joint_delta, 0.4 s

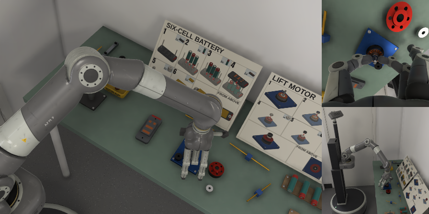R joints 14 55 -39 80 18 68 74, 575 -396 844, 0 0 -100, -89 -46 0, 13, tips 0 -20 159, 30 95 176, 0 16 160, -30 96 176. Torso joints 718. Camera -72 -502 1984, 54 22 -81, 50 -86 10

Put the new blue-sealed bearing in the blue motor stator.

R500501500499500500500499t500499500i500501500m500500500r500500500
